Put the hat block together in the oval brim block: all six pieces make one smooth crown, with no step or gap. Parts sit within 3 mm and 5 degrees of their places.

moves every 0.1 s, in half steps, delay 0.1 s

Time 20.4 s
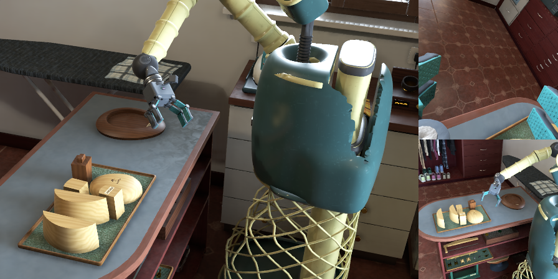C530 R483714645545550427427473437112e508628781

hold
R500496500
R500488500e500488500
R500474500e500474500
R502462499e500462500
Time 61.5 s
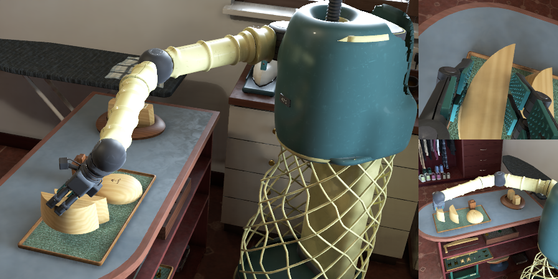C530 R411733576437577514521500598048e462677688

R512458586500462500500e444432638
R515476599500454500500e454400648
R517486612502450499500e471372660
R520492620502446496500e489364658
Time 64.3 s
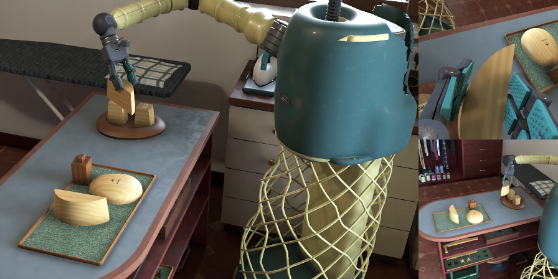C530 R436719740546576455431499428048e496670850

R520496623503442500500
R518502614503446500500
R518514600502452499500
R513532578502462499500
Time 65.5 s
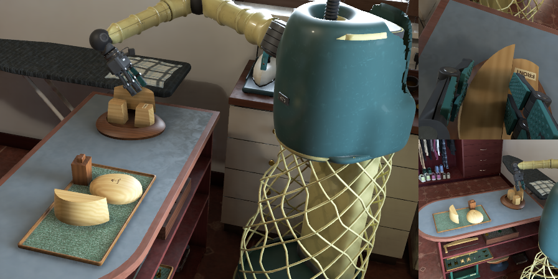C530 R441744773563576484474500403048e499675853

hold
hold
hold
hold
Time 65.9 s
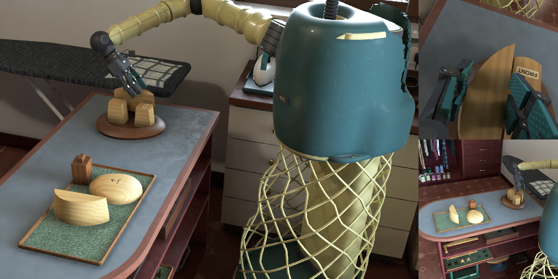C530 R441745773563576484474500403048e499675853

R504496495
R504496495
hold
hold
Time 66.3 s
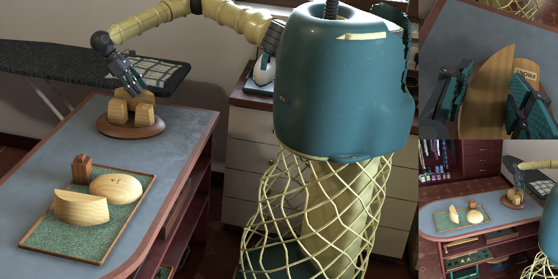C530 R442744772563576484474500403048e499675853

hold
R498504497
R495508494
R494512492501500502500
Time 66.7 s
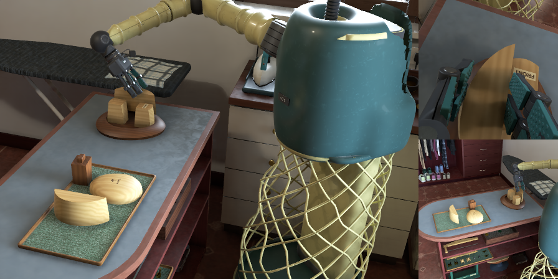C530 R441745771563576484474500403048e498675852

R494514492
R495518494
R498522497
R500522500
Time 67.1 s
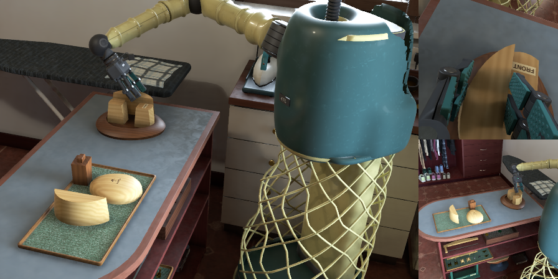C530 R440750770562577484475501403048e496674851

R498522501
R498518501
R500512500
hold
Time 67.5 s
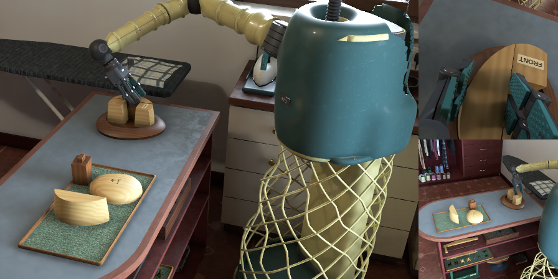C530 R440753770563576484474501403048e495674850

hold
R502498499
hold
hold
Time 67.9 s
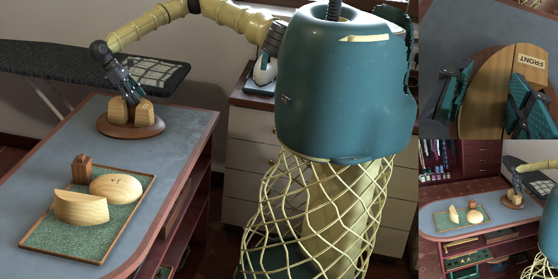C530 R440753770562576484474501403048e495675850

hold
hold
hold
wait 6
R502498499500500500515
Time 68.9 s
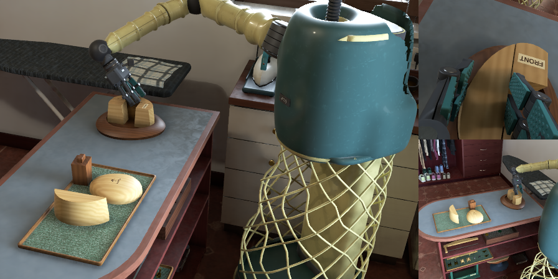C530 R440753770562576484474501403048e495675850

R502500499
R502502499
hold
hold
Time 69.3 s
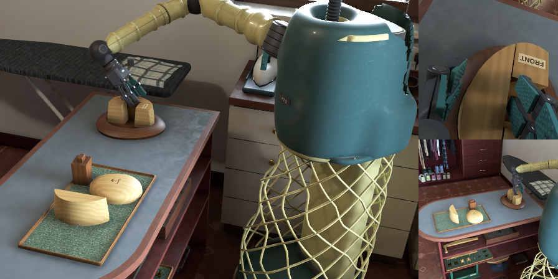C530 R440754770562576484474501403064e495675850

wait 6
R500498500
hold
hold
hold
R500492500
R496484501
R490472497501502502500
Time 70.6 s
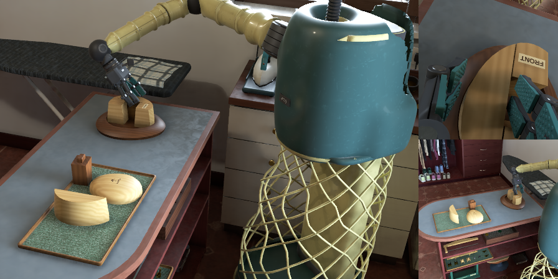C530 R439752770562576484474501403064e495674850

R486462491504504502500
R482458473511512504500
R482460453518520507500
R484470429523530510500
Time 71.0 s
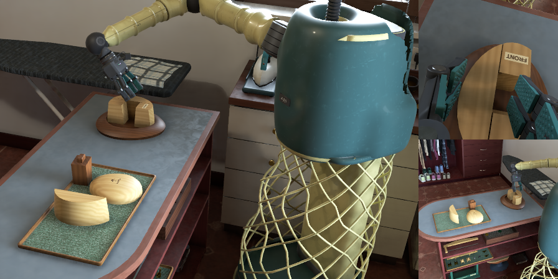C530 R435744765558580484466507406064e493672848

R486480408528540514503
R489488393532546516500
R492492386533550517500
R492496386532552519500
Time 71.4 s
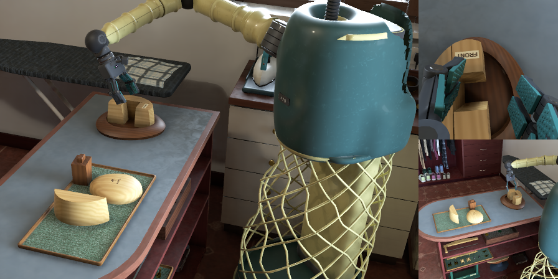C530 R433742744544589487437521425067e485665840

R492496386527554520500
R490496387524556519500
R488498388523556520500
R486500392518556521500e453460425
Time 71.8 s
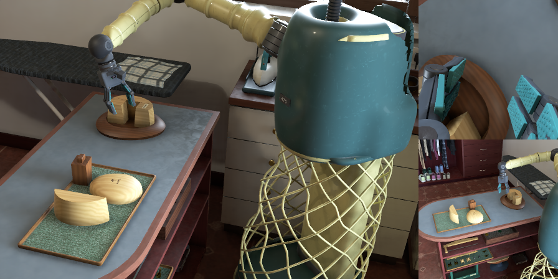C530 R431741720527596492410522461067e475655825

R486500392517556522500e455460421
R490496390514558522500
R490494384512558523500
R492496386509558526500
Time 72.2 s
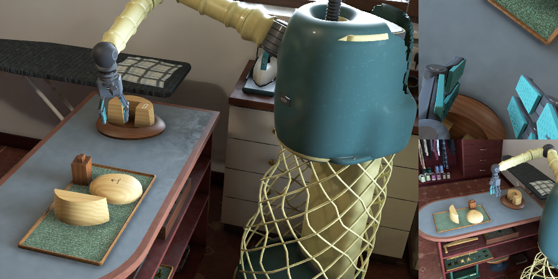C530 R428740696508600496400509504067e465645805

R488498388506558525503
R488496391504558525500
R488496388500558527500
R489496386498558527500
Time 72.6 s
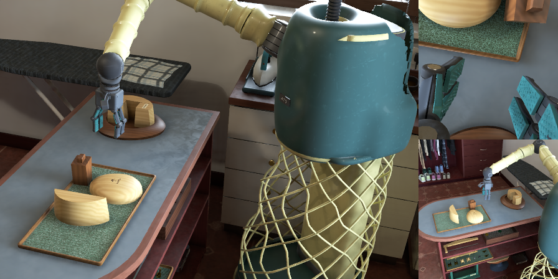C530 R426740670487599501414488550070e459634780

R489494386496558528500e486470372
R488494388493556528500e492474370
R488496388490556530500e500476370
R488496388487556530500
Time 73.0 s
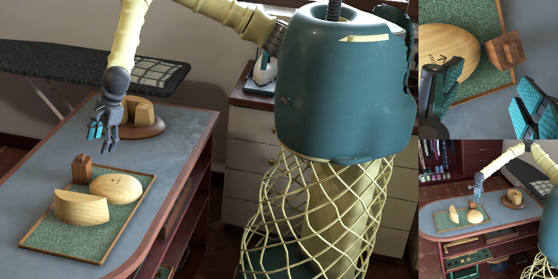C530 R424739649471596505441478578070e457628752

R490498387486554531500
R488496388483552530500
R488496388481550532500
R488494388477550532500
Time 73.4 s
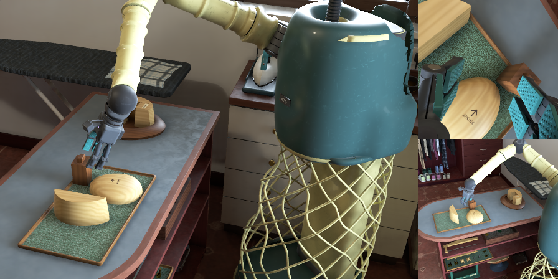C530 R421738622452587509486482597070e461627724

R489496393477548532503
R490496404479542528500
R492498423482532523500
R495498446486522518500
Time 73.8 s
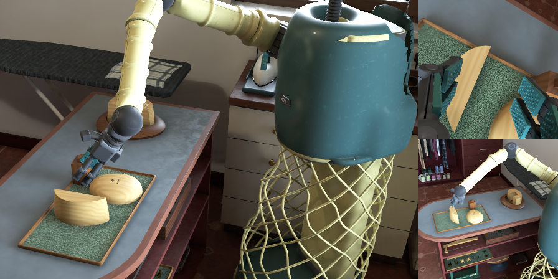C530 R420737603440579513516496599073e466630701

R496498468492514513500
R498498484
R498500494498502501500
R500500500498500501500
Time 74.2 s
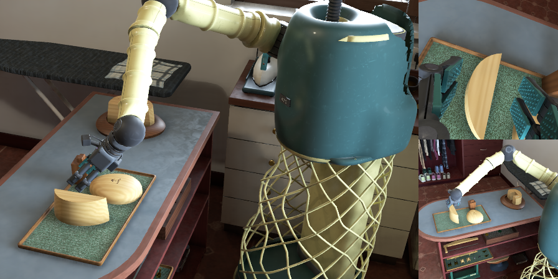C530 R419737600437577514521499598073e468632696

hold
hold
R494512499
R488528501
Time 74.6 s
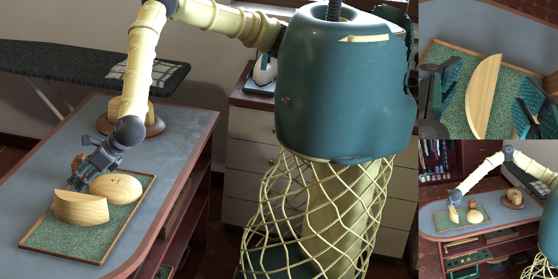C530 R419739600437576514521500598073e468632695

R481550502500502497500
R478564501
R481564502
R485554504
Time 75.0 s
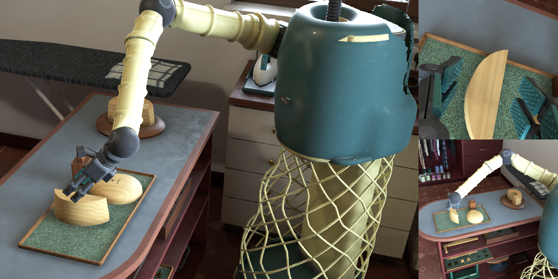C530 R415750600438577515522499598073e466641693

R490536503
R496522501
hold
R501502502
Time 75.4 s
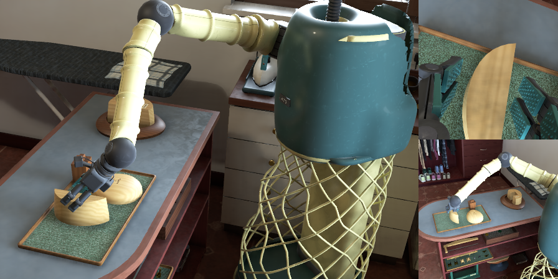C530 R413756601438577514522499598073e465645692

R501500502500500500460
R500500500500500500460
R500500500500500500460
R500500500500500500460
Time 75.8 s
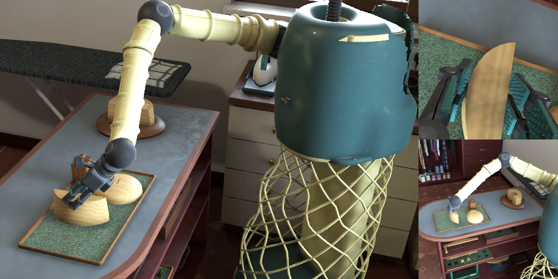C530 R413756601438577514522499598048e465645692

R500500500500500500490
R500500500500500500490
R500500500500500500490
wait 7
R498500501
hold
hold
hold
R500490500
R500478500
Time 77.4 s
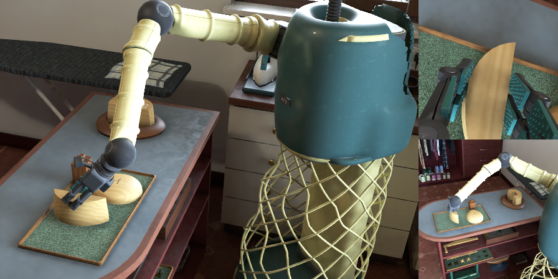C530 R413756601438577514522499598048e465644692

R502454499
R503430500
R502404499
R502390499
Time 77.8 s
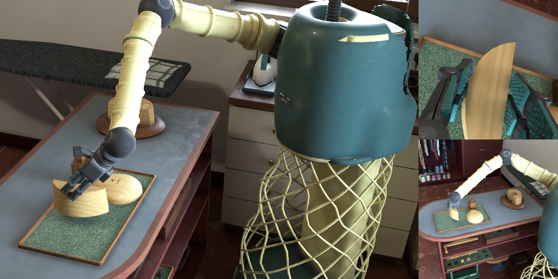C530 R413739601438577514521499598048e466636696

R501384502
R503386508
R504406525
R507430542
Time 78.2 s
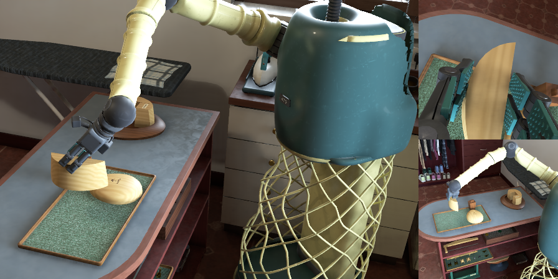C530 R414718604438577514522500598048e469623703

R509466568500502500500
R512490589
R514512608
R517522615
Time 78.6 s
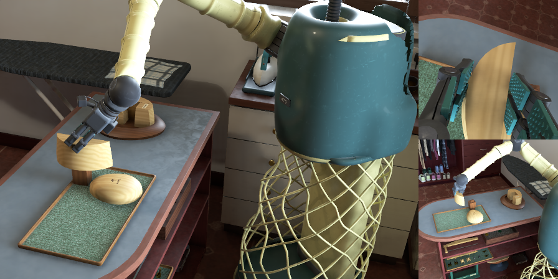C530 R416716621437577514522500598048e467616719

R516528618
R516528618
R516528618502502499500
R518528620
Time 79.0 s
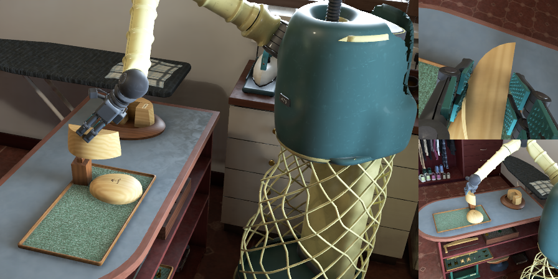C530 R419722646438577514522500598048e465613740

R518526617500502500500
R518528620
R516526618502502499500
R518528617
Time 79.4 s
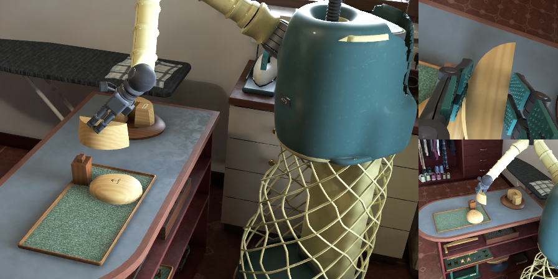C530 R422728672438577514523500597048e466613762

R517526615
R518528617500502500500
R518526617
R518526617502502499500e521530614
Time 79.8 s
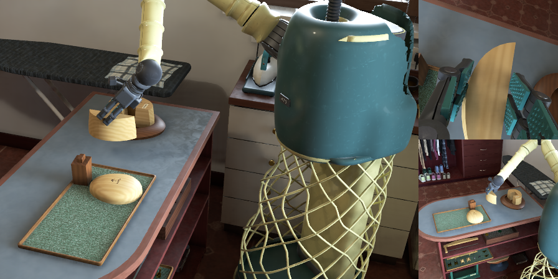C530 R426735701438577514523500597048e469616785

R517526615e527534615
R518528617
R518526617500502500500
R516524611
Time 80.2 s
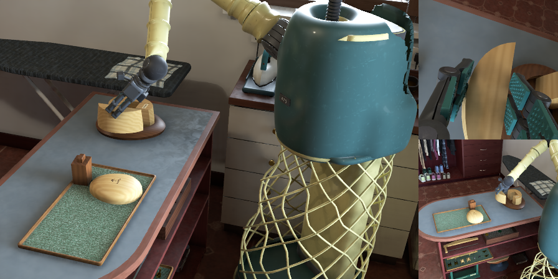C530 R429741726438577515524501597048e476625812

R515522596
R512518579
R509510556503502500500
R505504534
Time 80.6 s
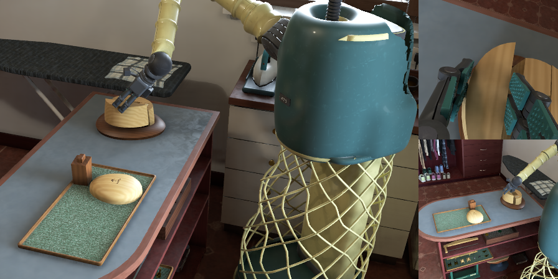C530 R431744740438577515524500597048e486634831

R502500513
R502500503
hold
hold
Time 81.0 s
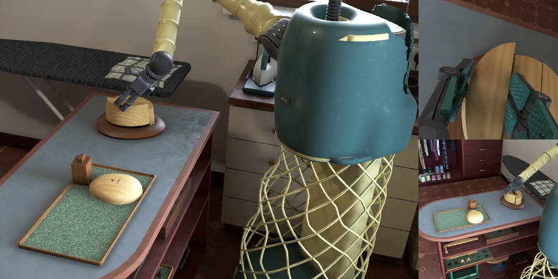C530 R432745743438577516525500597048e488636833

hold
hold
R500496497
hold
R502496499
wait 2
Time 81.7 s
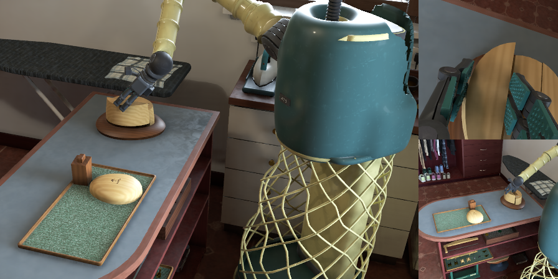C530 R431745742438577516525500597048e488635833

R502500503
R503504508
R504508512501502502500
R502514513
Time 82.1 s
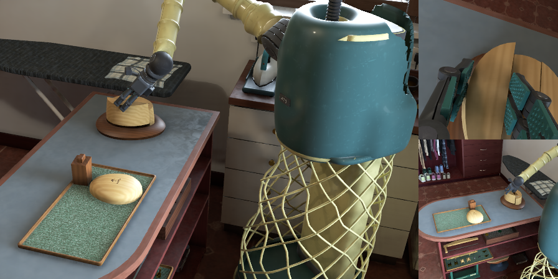C530 R432746744438577517525499597048e488637834

R502518509
R502520503
R503520500
R502522499
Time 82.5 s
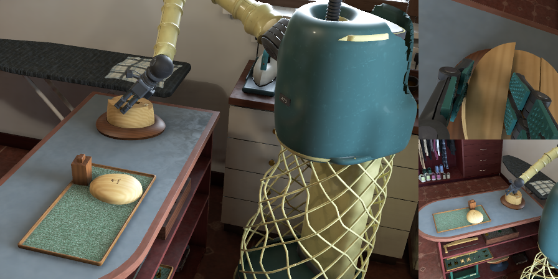C530 R432750746438576517525499597048e487639834

R502518499
R502510499
R502504499
hold
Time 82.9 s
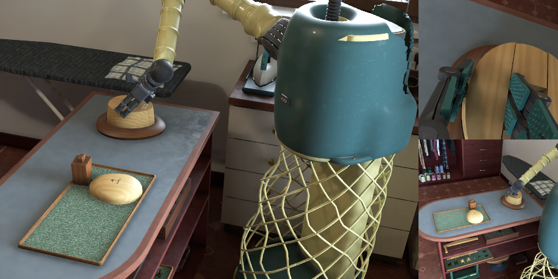C530 R432753746438576517526499597048e486640833

hold
R502498499
hold
hold
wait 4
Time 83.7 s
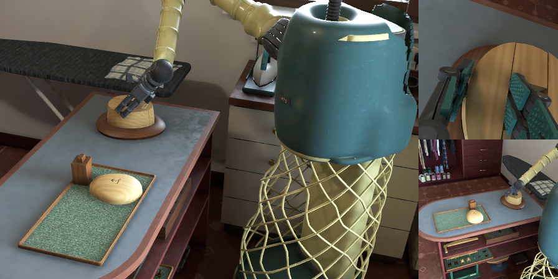C530 R432753746438577517525499597048e486640833

hold
R502498499500500500516
R502500499
hold
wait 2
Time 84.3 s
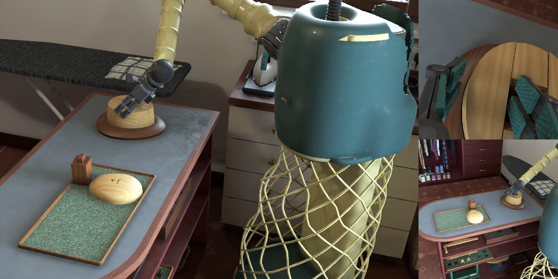C530 R432753746438577517525499597064e486640833

hold
R500498497
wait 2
R502498499
R504492499
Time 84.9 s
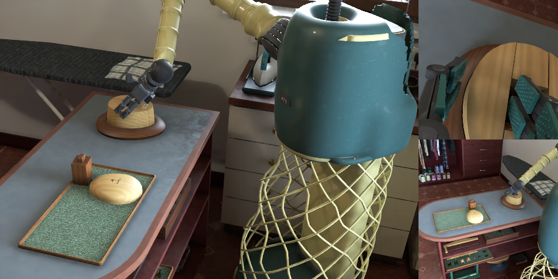C530 R432753745438577517525499597064e485640833

R506486498
R511474494
R513462488500496497500
R510454470504488492500
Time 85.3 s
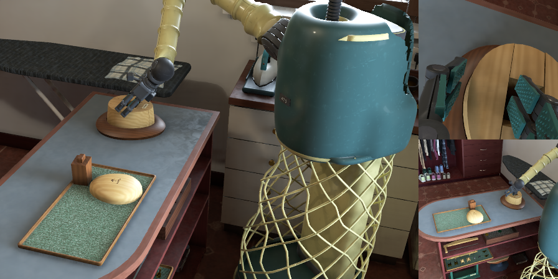C530 R434748744438577516524499597064e488638834

R503456455509480488496
R491464434514470482500
R479472418516460478497
R473480408514452475500
